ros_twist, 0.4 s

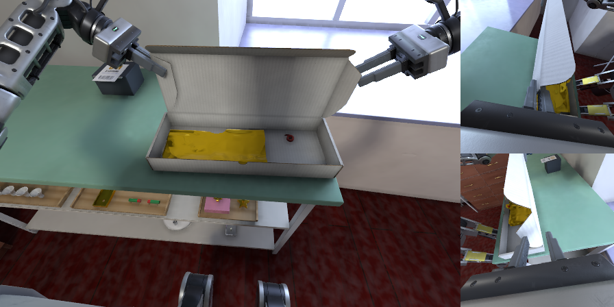R 559 -245 181, -2 82 -57, 100 3 1, 35. L 537 215 182, 2 -82 -58, -100 -2 0, 5. Base. Camera 116 7 404, 63 7 -77, 10 -99 0

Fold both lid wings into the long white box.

right_twist: {linear: {x: 0.008, y: 0.051, z: 0.001}, angular: {x: 0.00, y: 0.00, z: 0.02}}
right_gripper: {position: 0.044}
left_twist: {linear: {x: 0.000, y: 0.000, z: 0.000}, angular: {x: 0.00, y: 0.00, z: 0.00}}
left_gripper: {position: 0.000}
cmd_vel: {linear: {x: 0.000, y: 0.000}, angular: {z: 0.000}}
